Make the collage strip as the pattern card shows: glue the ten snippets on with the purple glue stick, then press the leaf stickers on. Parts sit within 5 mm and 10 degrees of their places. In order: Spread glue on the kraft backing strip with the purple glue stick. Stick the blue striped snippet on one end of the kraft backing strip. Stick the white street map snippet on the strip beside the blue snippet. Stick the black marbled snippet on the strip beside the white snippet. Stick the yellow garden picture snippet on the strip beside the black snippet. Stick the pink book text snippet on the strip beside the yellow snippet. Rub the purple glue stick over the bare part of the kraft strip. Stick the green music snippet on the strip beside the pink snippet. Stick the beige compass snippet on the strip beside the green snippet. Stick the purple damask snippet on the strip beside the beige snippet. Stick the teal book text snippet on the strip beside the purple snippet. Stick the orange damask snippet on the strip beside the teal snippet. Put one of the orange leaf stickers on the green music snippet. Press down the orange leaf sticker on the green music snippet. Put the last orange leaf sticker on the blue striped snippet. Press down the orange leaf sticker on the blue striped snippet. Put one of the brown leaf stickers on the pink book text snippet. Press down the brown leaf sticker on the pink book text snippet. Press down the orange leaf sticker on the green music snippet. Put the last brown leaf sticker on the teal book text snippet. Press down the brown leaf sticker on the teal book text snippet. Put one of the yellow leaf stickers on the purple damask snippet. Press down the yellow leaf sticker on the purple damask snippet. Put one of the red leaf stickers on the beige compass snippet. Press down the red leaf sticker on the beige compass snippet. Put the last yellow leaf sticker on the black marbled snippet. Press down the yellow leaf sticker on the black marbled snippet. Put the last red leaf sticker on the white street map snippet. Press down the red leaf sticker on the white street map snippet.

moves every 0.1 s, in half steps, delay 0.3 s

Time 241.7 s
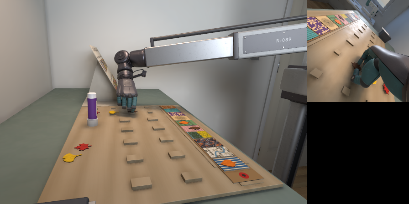C515 R481556417501600498527497404003t518530605i519560604m506536587r491531578l482532570e494503440

Rm500498496r500499496l502499496
R500500497m500498496r500499496l501499496
R500498497m500499496r500499496l501499496
R500494497m501499496r500499496l501500497
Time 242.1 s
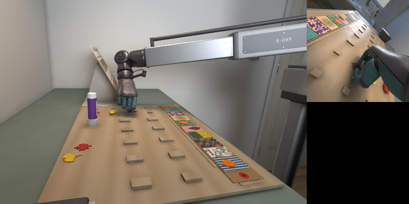C515 R481556417501600498527497404001t518531605i519561604m506534583r491530575l483531566e494503440

R500488497m501499496r500499496
R500486500
R500488500m500500497r500500496l500501499
R500492500
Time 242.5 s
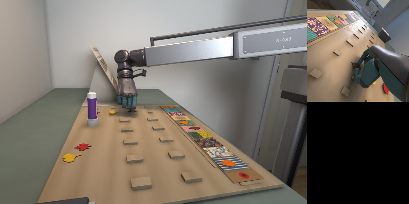C515 R481555417501600498527498404000t518532605i519562605m507532577r492529570l484530561e494502439

hold
Rt500502498i501494497m500500498r500500497
hold
hold
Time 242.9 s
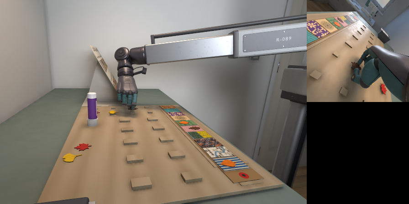C515 R481553417501600498527498404000t518532605i519562605m507532574r492529567l483531559e494501439

R504494502500512500500
R511490504500524500500
R516490505500534500500
R519496505500536500500
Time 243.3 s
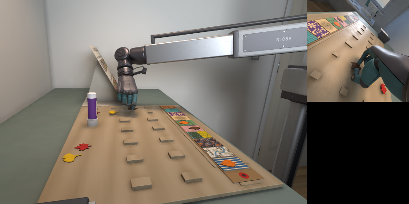C515 R481553417501600498526498403000t518532605i519562605m507532573r492529567l483531559e494501439

R519500505500538500500
R519500505500538500500
R518500507500540500500
R518500507500540500500
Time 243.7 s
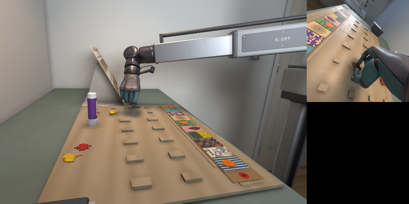C515 R485552418500600498499498400000t518532605i519562605m507532573r492529566l483531559e506499442

R519500505501538502500
R519498505501538502500
R519498505502538499500
R519500505502538499500
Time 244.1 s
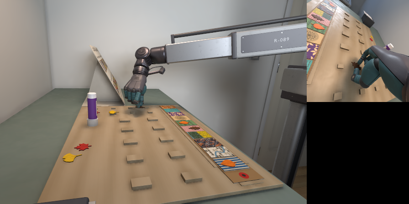C515 R489552420500600498471498404000t518532605i519562605m507532573r492529566l483531559e518499443

R516502505500538500500
R518500507501538502500
R518500507501538502500
R519500505500538500500
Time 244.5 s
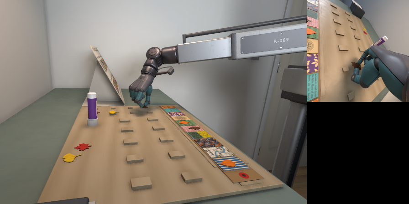C515 R493552421499600498446498416000t518532605i519562605m507532573r492529566l483531559e529498442

R519500505502538499500
R519500505502538499500
R518500504500538500500
R518500504500540500500
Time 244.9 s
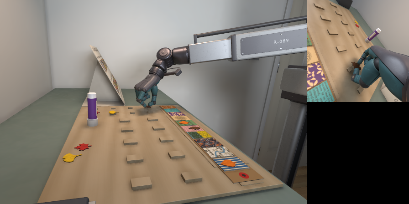C515 R497552422499600498427498432000t518532605i519562605m507532573r492529566l483531559e537498440

R516500505503540500500
R518500507503538500500
R518500507502538499500
R519500505500538500500
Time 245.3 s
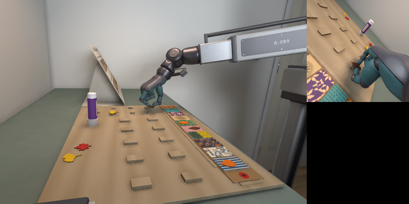C515 R501552424499600499409499458000t518532605i519562605m507532573r492529566l483531559e549497434

R518502504500538500500
R518502504502538499500
R516500505502538499500
R518500507502538499500
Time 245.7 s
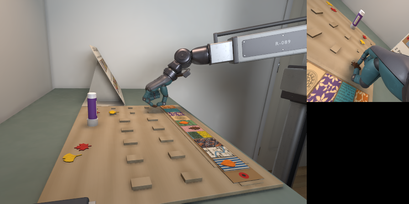C515 R505552425498600499401498485000t518532605i519562605m507532573r492529566l483531559e557497429

R518500507502538499500
R516500505502540499500
R516500505500540500500
R518502504500538500500
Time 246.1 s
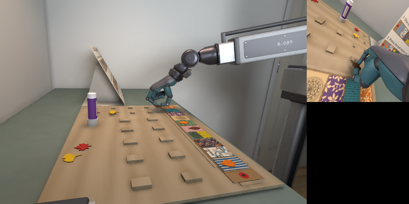C515 R509552427499600500401499512000t518532605i519562605m507532573r492529566l483531559e562497424

R518502507502538499500
R518500507502540499500
R516500505502540499500
R518500507500540497500
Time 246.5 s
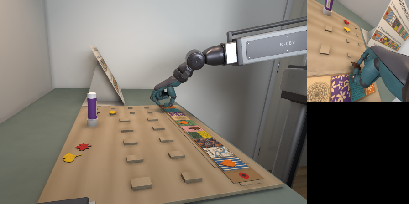C515 R513552428499600500408499539000t518532605i519562605m507532573r492529566l483531559e565497418

R516500505499538498500
R518500507500538500500
R518502507502538499500
R516502505500540497500
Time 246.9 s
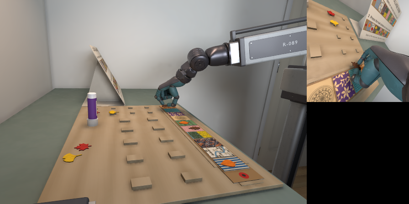C515 R517551429499600500423500563000t518532605i519562605m507532573r492529566l483531559e565496414

R516500505500540497500
R518500507500538500500
R518502507500538500500
R516504505500538497500
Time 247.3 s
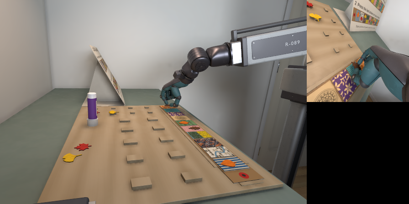C515 R521552431500600500444500583000t518532605i519562605m507532573r492529566l483531559e564496410

R514508505500534497500
R511512504500528497500
R507510502500516500500t499502498i501493496r500501498
R501504502500506500500
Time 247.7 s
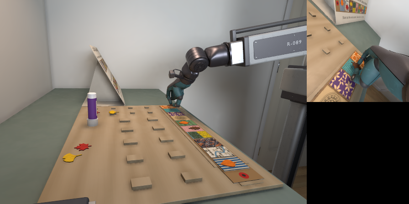C515 R525552432500600500467500595000t518532605i519562605m507532573r492529566l483531559e562497408

hold
hold
hold
R500510497500496500500
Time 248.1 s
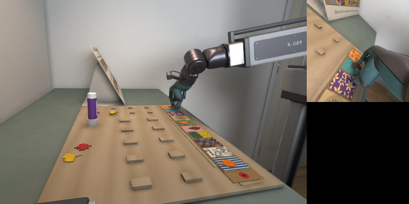C515 R526553433500600500474500597000t518532605i518561604m507532573r492529566l483531559e561498407

R503518498500494500500
R503518498
R500514500499498498500
hold
hold
